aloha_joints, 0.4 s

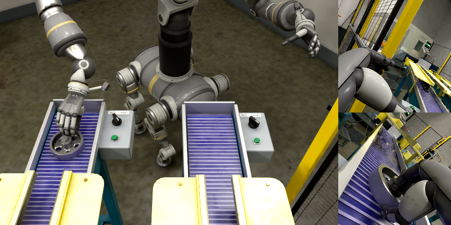R joints 107 115 -129 114 -11 -43 104, 385 -626 23, 25 -35 -90, 69 -59 42, 25, tips 12 21 104, 17 58 105, 4 58 105, -10 64 102, -23 59 92. L joints 23 30 -8 114 88 -36 23, 583 106 163, 11 -98 -19, -96 -6 -28, 81, tips 13 10 103, 18 -89 104, 3 -89 105, -11 -90 102, -24 -88 86. Torso joints 216. Camera 1050 -711 770, -56 37 -74, 55 83 0
[0.393, 0.525, -0.134, 1.998, 1.535, -0.622, 0.395, 1.00, 0.013, 0.010, 0.103, 0.018, -0.089, 0.104, 0.003, -0.089, 0.105, -0.011, -0.090, 0.102, -0.024, -0.088, 0.086, 1.870, 2.003, -2.244, 1.982, -0.186, -0.754, 1.820, 0.31, 0.012, 0.021, 0.104, 0.017, 0.058, 0.105, 0.004, 0.058, 0.105, -0.010, 0.064, 0.102, -0.023, 0.059, 0.092, 0.216]

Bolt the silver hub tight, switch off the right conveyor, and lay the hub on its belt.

[0.393, 0.526, -0.133, 1.998, 1.536, -0.622, 0.395, 1.00, 0.013, 0.010, 0.103, 0.018, -0.089, 0.104, 0.003, -0.089, 0.105, -0.011, -0.090, 0.102, -0.024, -0.088, 0.086, 1.781, 2.044, -2.083, 2.047, -0.032, -0.752, 1.694, 0.30, 0.012, 0.020, 0.104, 0.017, 0.058, 0.105, 0.004, 0.058, 0.105, -0.010, 0.059, 0.102, -0.023, 0.059, 0.092, 0.216]
